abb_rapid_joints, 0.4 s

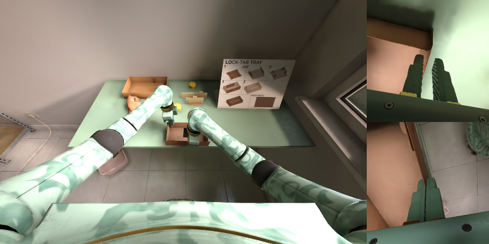R joints 33 8 -49 90 70 -120 2, 418 -35 807, 2 10 -99, -100 2 -2, 0. L joints 52 3 -45 57 72 -107 -23, 541 65 819, -1 -12 -99, 100 -1 -1, 14. Torso joints 367. Base. Head 0 54. Camera 129 0 1393, 58 0 -81, 0 -100 0
T_ROB_R: MoveAbsJ [33.3,8.3,-48.5,90.0,70.1,-120.0,2.0], vmax, fine, tool0;
T_ROB_R: g_MoveTo 0.0;
T_ROB_L: MoveAbsJ [51.5,3.1,-44.7,56.8,72.1,-106.7,-22.7], vmax, fine, tool0;
T_ROB_L: g_MoveTo 14.1;
Set_torso [366.6];
Set_base [0.0,0.0,0.0];
Set_head [0.0,54.3];

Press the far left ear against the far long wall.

T_ROB_R: MoveAbsJ [33.4,8.3,-48.5,89.9,70.2,-120.0,1.9], vmax, fine, tool0;
T_ROB_L: MoveAbsJ [51.5,3.6,-44.4,59.5,73.4,-109.3,-20.5], vmax, fine, tool0;
T_ROB_L: g_MoveTo 36.0;
